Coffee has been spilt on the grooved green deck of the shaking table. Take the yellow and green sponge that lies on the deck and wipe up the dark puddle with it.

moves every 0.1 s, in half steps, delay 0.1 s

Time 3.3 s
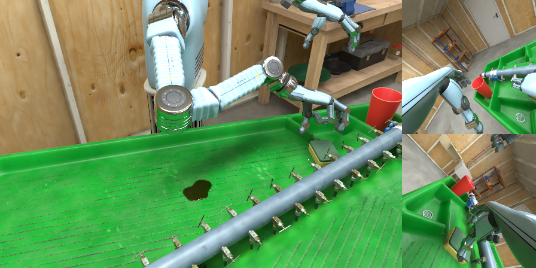C537 R586645452507595469600495507096t516533626i526645627m506645627r491563571l479561563e481609422 L595599494500600500402500521108t516477626i525345627m507345627r489344622l472344603e573562577

R505536489
R504544486
R502544487
R502538487
R501528491
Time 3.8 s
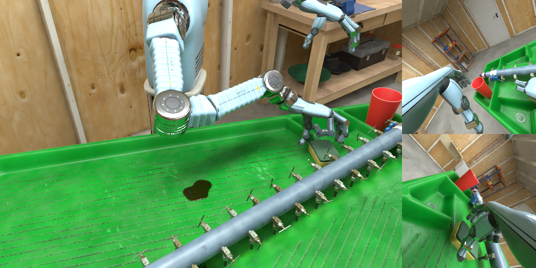C537 R587656448507595470600495507096t516533626i526645627m506645627r491563571l479561563e479614424 L595599494500600500402500521108t516477626i525345627m507345627r489344622l472344603e573562577

R501516496
hold
hold
hold
hold
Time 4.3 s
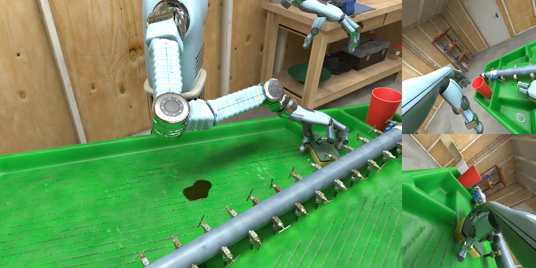C537 R587659447507595469600495507096t516533626i526645627m506645627r491563571l479561563e478615424 L595599494500600500402500521108t516477626i525345627m507345627r489344622l472344603e573562577

Rt501510501i499494500m500492500
Rt501512501i500487502m500486501
Rt501512501i500488502m500486501
Rt501512501i500490501m500488500
Rt502512500i499494499
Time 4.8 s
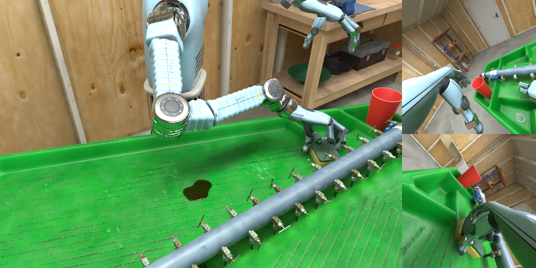C537 R587659447507595469600495507070t518546628i526633629m506632628r491563571l479561563e478615424 L595599494500600500402500521108t516477626i525345627m507345627r489344622l472344603e573562577

Rt501512500i499495499
Ri500496499
hold
hold
hold
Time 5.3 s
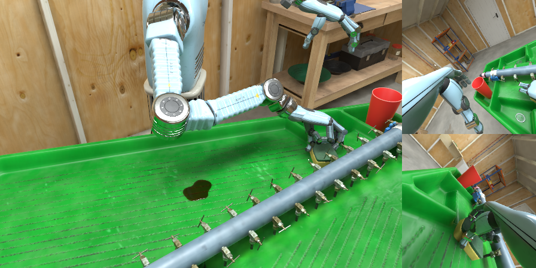C537 R587659447507595469600495507054t519557628i525628628m506628627r491563571l479561563e478615424 L595599494500600500402500521108t516477626i525345627m507345627r489344622l472344603e573562577

R492496502
R482492502
R466486504
R452478507
R435468505
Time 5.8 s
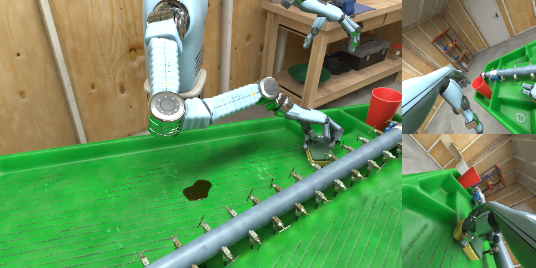C537 R582656448507595469600495507054t519557628i525628628m506627627r491563571l479561563e472611423 L595599494500600500402500521108t516477626i525345627m507345627r489344622l472344603e573562577

R421462496
R415470484
R415482473
R419490466e414426510
R424496462e402470524
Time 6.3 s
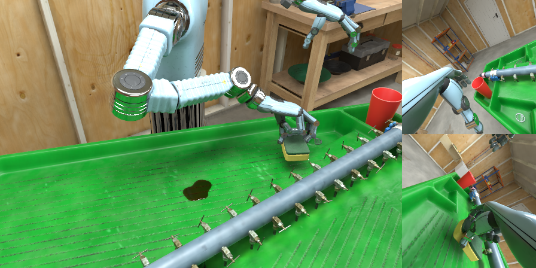C537 R562649444508595469600494507054t519557628i525628628m506627627r491563571l479561563e455594421 L595599494500600500402500521108t516477626i525345627m507345627r489344622l472344603e573562577

R423498456e396494537
R416498446e396480544
R409500445e400466549
R407500448e406468558 Le500500500
R405500451e412474564
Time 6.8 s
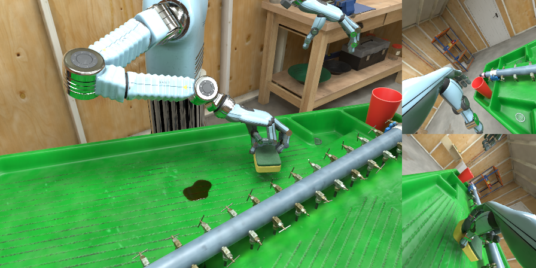C537 R540649432508595470600494507054t519557628i525628628m506627627r491563571l479561563e427586431 L595599494500600500402500521108t516477626i525345627m507345627r489344622l472344603e573562577

R401500454499504502500e413496577
R399498460499506502500e413536591
R398500469500508500500e416572612
R400502477500508500500e437568609
R411502482502506501500e456554596
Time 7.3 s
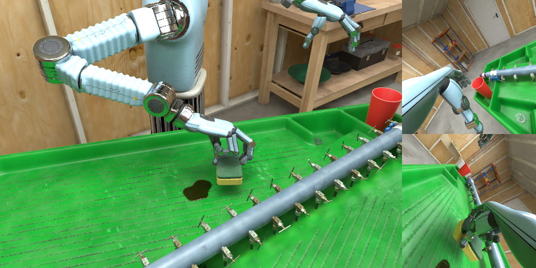C537 R510648420506595469600494503054t519557628i525628628m506627627r491563571l479561563e400594460 L595599494500600500402500521108t516477626i525345627m507345627r489344622l472344603e573562577

R429500484502506501500e473538573
R450500489e484524549
R471500493e492514526
R488502497e499508509
hold
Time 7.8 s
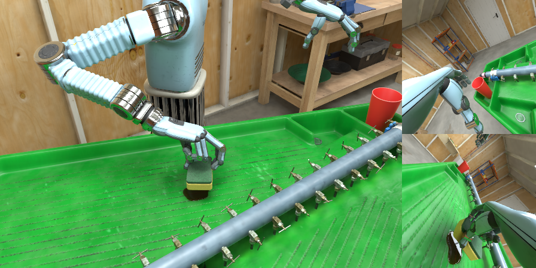C537 R495648417505595469600494500054t519557628i525628628m506627628r491563571l479561563e396601472 L595599494500600500402500521108t516477626i525345627m507345627r489344622l472344603e573562577

hold
hold
R497546498e512558518
R495584497e528610538
R497560501e526586534
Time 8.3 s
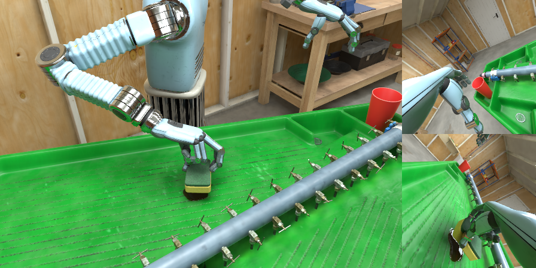C537 R495653417505595469600495500054t519557628i525628628m506627628r491563571l479561563e397606474 L595599494500600500402500521108t516477626i525345627m507345627r489344622l472344603e573562577

R495518504e513538520
R473502511499490502500m500499500e504522527
R450502522499480502500e506528542
R436502539500478500500e511536560
R435502558502476501500e516542570
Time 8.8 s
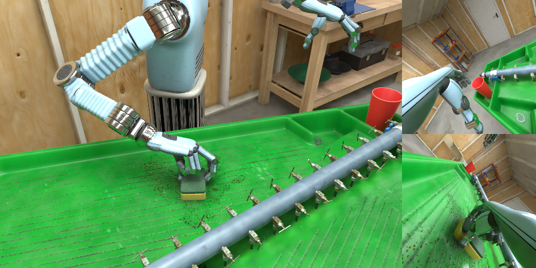C537 R489660419507595469600495507054t519557628i525628628m506628627r491563571l479561563e401621484 L595599494500600500402500521108t516477626i525345627m507345627r489344622l472344603e573562577

R453502574501476503500e520540568
R477502578501476503500e511520555
R517502562501476503500
R552500534502476501500
R565500493502476501500
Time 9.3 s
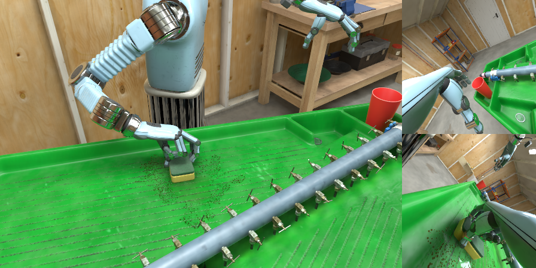C537 R481661437514595471596495529054t519557628i525628628m506628627r491563571l479561563e405629499 L595599494500600500402500521108t516477626i525345627m507345627r489344622l472344603e573562576

R561498454502476501500
R552498432502476501500
R546498423500478500500
R535498418499478502500
R523498415497480501500
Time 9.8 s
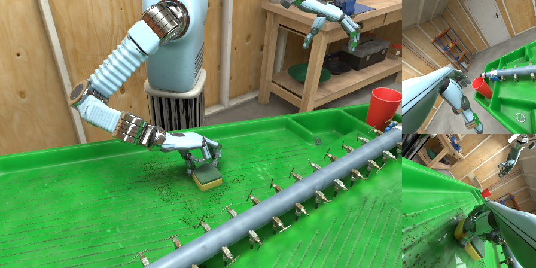C537 R498660425519595476586495550054t519557628i525628628m506628627r491563571l479561563e413631470 L595599494500600500402500521108t516477626i525345627m507345627r489344622l472344603e573562577

R507498413497490501500
R488500417499498502500
R457500435
R433500456
R418502486
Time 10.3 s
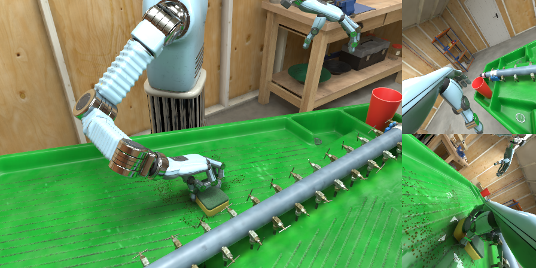C537 R497660403522595478581495559054t519557628i525628628m506628627r491563571l479561563e423626451 L595599494500600500402500521108t516477626i525345627m506345627r489344622l472344603e573562577

R416502514
R423502540
R433504558
R444504573
R454504580
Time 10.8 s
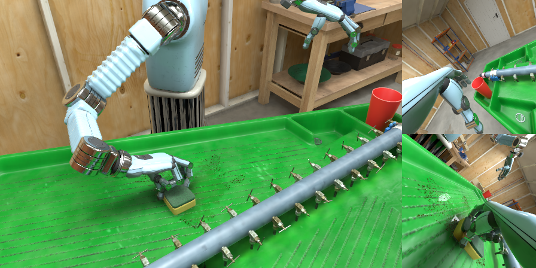C537 R476660408521595477581496558054t519557628i525628628m506628627r491563571l479561563e413624461 L595599494500600500402500521108t516477626i525345627m507345627r489344622l472344603e573562576

R459504583
R464504587
R479502589
R497502587
R525502581
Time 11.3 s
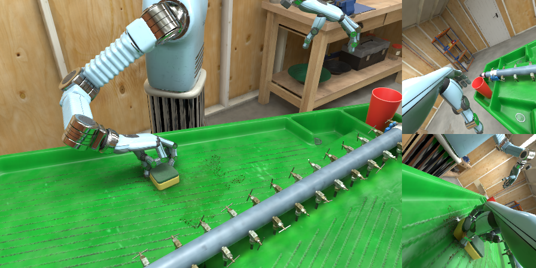C537 R465661431521595476581497558054t519557628i525628628m506628627r491563571l479561563e404625484 L595599494500600500402500521108t516477626i525345627m507345627r489344622l472344603e573562577

R551502572
R568502552
R579500533
R584500510
R588498491
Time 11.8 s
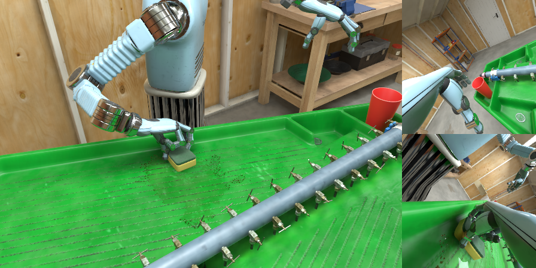C537 R480661447520595477581497558054t519557628i525628628m506628627r491563571l479561563e405629494 L595599494500600500402500521108t516477626i525345627m507345627r489344622l472344603e573562577

R584498471
R575498456
R566498443e534506417
R560498434e535500418
R550498428
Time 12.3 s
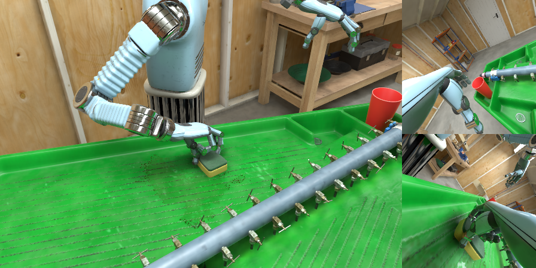C537 R503660437520595478581496559054t519557628i525628628m506628627r491563571l479561563e417634469 L595599494500600500402500521108t516477626i525345627m507345627r489344622l472344603e573562577

R541498424
R526500431
R517496449
R515478477498506499500
R519460503498510499500
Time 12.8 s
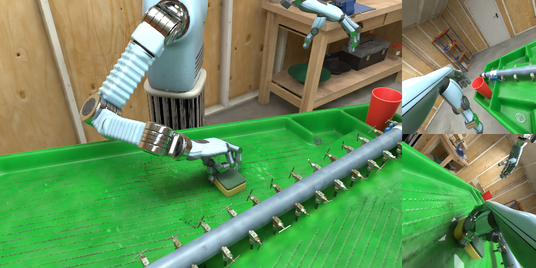C537 R512659419521595478581496558054t519557628i525628628m506628627r491563571l479561563e426633456 L595599494500600500402500521108t516477626i525345627m507345627r489344622l472344603e573562577

R537452524497514501500
R552456537497516501500
R562468541498514499500
R558480539501512498500
R542488530501510498500
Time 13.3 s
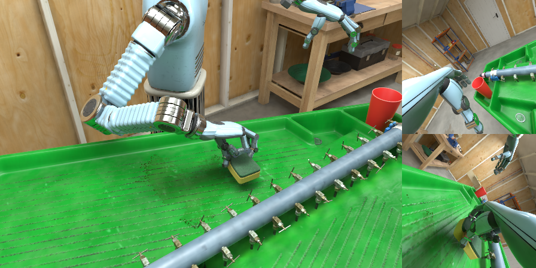C537 R525649427517595474588497547054t519557628i525628628m506628627r491563571l479561563e428633453 L595599494500600500402500521108t516477626i525345627m507345627r489344622l472344603e573562577

R526494519499506497500
R512496511
R505498503501500498500
hold
hold
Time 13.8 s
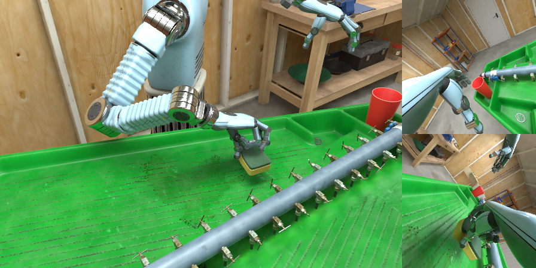C537 R530648430517595474590496543054t519557628i525628628m506628627r491563571l479561563e430634453 L595599494500600500402500521108t516477626i525345627m507345627r489344622l472344603e573562577

R485518497
R474538495
R474554495
R478560493
R482540481500504500500
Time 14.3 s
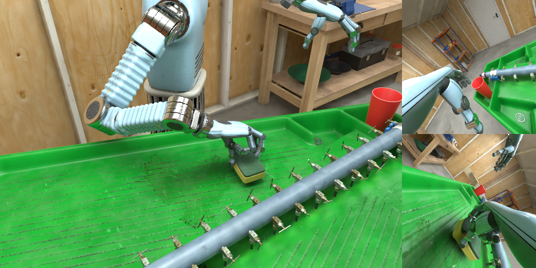C537 R526655429517595474590496543054t519557628i525628628m506628627r491563571l479561563e427636458 L595599494500600500402500521108t516477626i525345627m507345627r489344622l472344603e573562577

R481512463500510500500
R475502447500512500500
R472500438500510500500
R470500437499510502500
R470500437499510502500
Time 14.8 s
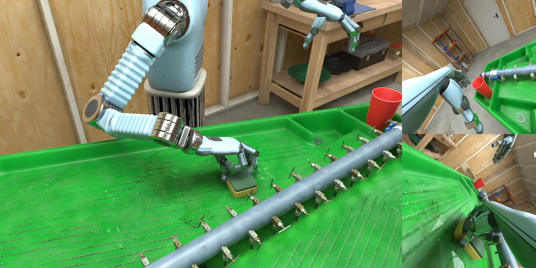C537 R520660418516595473593494537054t519557628i525628628m506628627r491563571l479561563e425636460 L595599494500600500402500521108t516477626i525345627m507345627r489344622l472344603e573562577

R465500436
R462500439499504502500
R458500441
R453500445
R448500449
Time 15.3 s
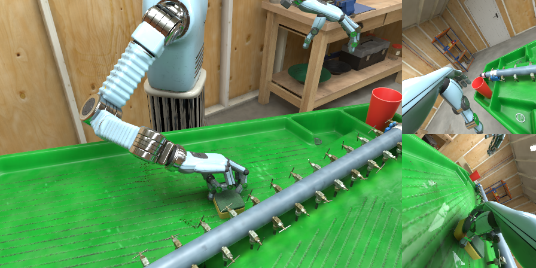C537 R508660400515595472595495532054t519557628i525628628m506628627r491563571l479561563e425631454 L595599494500600500402500521108t516477626i525345627m507345627r489344622l472344603e573562577

R445500452
R442502457
R439502462
R436500474
R434502487
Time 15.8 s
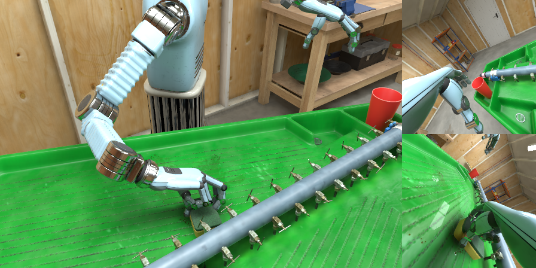C537 R492660388515595472595495532054t519557628i525628628m506628627r491563571l479561563e423627452 L595599494500600500402500521108t516477626i525345627m507345627r489344622l472344603e573562577

R432502508
R436502527
R442502541
R447504551
R452504557
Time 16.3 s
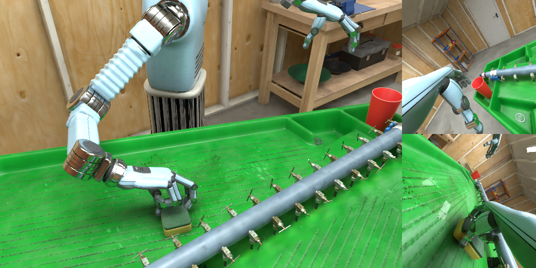C537 R475660393514595471595495532054t519557628i525628628m506628627r491563571l479561563e414626462 L595599494500600500402500521108t516477626i525345627m507345627r489344622l472344603e573562577

R456502559
R459502562
R461504563
R464504562
R462502564
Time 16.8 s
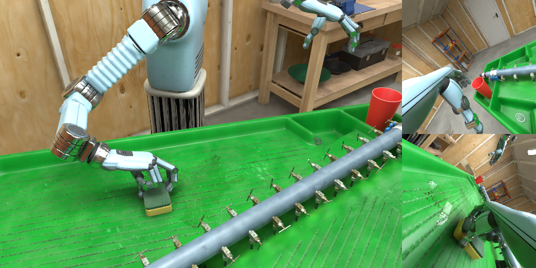C537 R464660408514595471595496532054t519557628i525628628m506628627r491563571l479561563e408627475 L595599494500600500402500521108t516477626i525345627m507345627r489344622l472344603e573562577

R462502564
R464504565
R470504567
R476502568
R486502572
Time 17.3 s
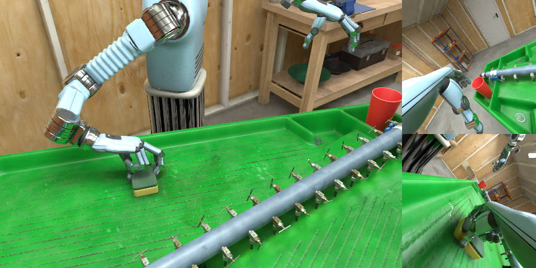C537 R454661427514595471595496531054t519557628i525628628m506628627r491563571l479561563e403626497 L595599494500600500402500521108t516477626i525345627m507345627r489344622l472344603e573562577

R496502572
R500502562
R502502547
R502502526
hold
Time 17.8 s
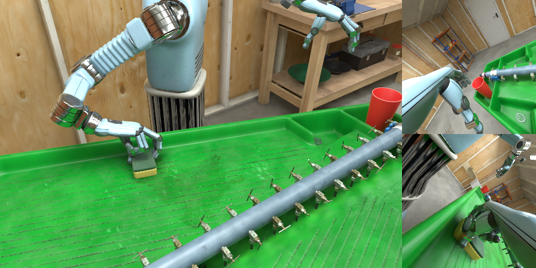C537 R453661443514595471595496531054t519557628i525628628m506628627r491563571l479561563e404625512 L595599494500600500402500521108t516477626i525345627m507345627r489344622l472344603e573562577

hold
hold
R513500506500498500500
R530500513500494500500
R547502516500492500500
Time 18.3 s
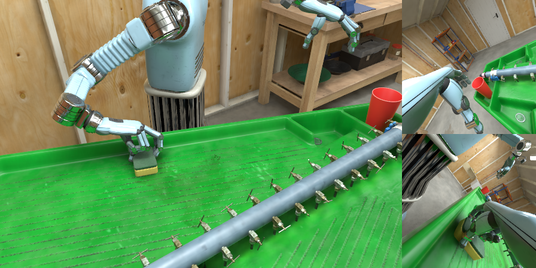C537 R454661443514595472595496532054t519557628i525628628m506628627r491563571l479561563e404625512 L595599494500600500402500521108t516477626i525345627m507345627r489344622l472344603e573562577

R559502520500492500500
R565500521500492500500
R566500520501492498500
R567500515501492498500
R566500513500490500500
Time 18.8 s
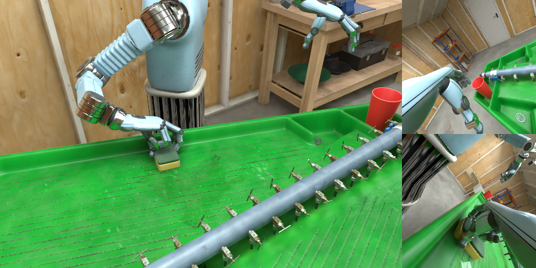C537 R471661449516595473592496540054t519557628i525628628m506628627r491563571l479561563e408630509 L595599494500600500402500521108t516477626i525345627m507345627r489344622l472344603e573562577

R566500513498490499500e518528473
R566500513499492497500e522530474
R568500514501494498500e520528473
R568500514500494500500e523526469
R567498508e519520464
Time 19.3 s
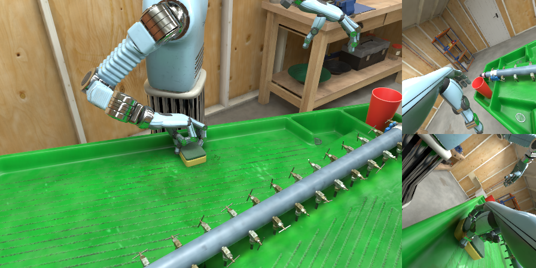C537 R490661453518595475588496547054t519557628i525628628m506628627r491563571l479561563e413638501 L595599494500600500402500521108t516477626i525345627m507345627r489344622l472344603e573562577

R568498499e508508452
R565500488e514510442
R563500477
R565498471499502497500
R565498474499504497500
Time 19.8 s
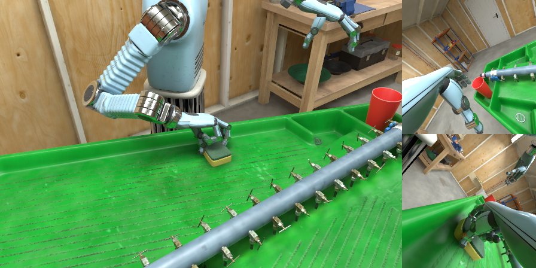C537 R507661451518595475588496548054t519557628i525628628m506628627r491563571l479561563e417641488 L595599494500600500402500521108t516477626i525345627m507345627r489344622l472344603e573562577

R567500479500508500500
R569500486500512500500e553528468
R572498490498512499500e556530477
R572498493498512499500e557528480
R571500494499512497500e557526483
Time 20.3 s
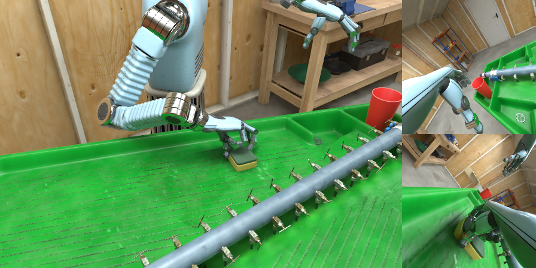C537 R528660445516595473592496540054t519557628i525628628m506628627r491563571l479561563e434649475 L595599494500600500402500521108t516477626i525345627m507345627r489344622l472344603e573562577

R568496495499512497500e559524484
R567480496498512499500e564520475
R568466499500512500500
R499502497500500500500
L500500500
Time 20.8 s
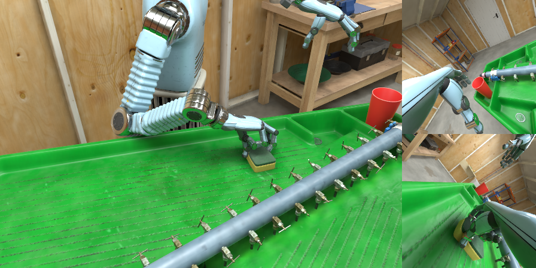C537 R538660444514595472594496534054t519557628i525628628m506628627r491563571l479561563e441652472 L595599494500600500402500521108t516477626i525345627m507345627r489344622l472344603e573562577

hold
hold
hold
R501498498 L499498497
R501490498e481476482 L499490497e502508497
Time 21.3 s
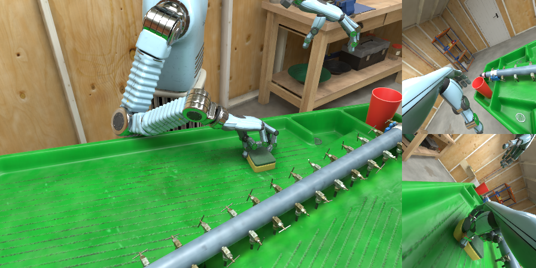C537 R538660444514595472594496534054t519557628i525628628m506628627r491563571l479561563e441652472 L595599494500600500402500521108t516477626i525345627m507345627r489344622l472344603e573562577

R501476498e467450471 L498476499e502508494
R497464501e467434471 L497462501e499496494
R496454502e469430470 L499454502e497488493
R499448502e475430469 L501450503e497484493
R500452500e480434472 L500452500e497480493
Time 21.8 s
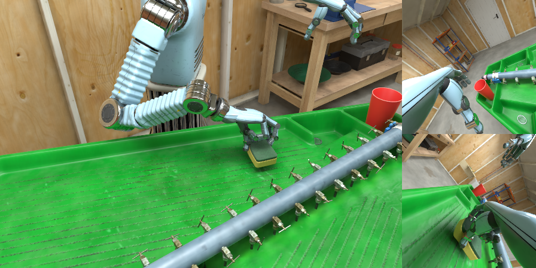C537 R538652444514595472594496534054t519557628i525628628m506628627r491563571l479561563e435639465 L595590494500600500402500521108t516477626i525345627m506345627r489344622l472344603e573561575

R500456500e484440480 L500458500e496478495
R499460502e487444487 L499462502e496478495
R499462502e487444487 L499462502e496476495
R500462500e488444485 L500462500e496476495
R500460500e488444485 L501460498e497478493
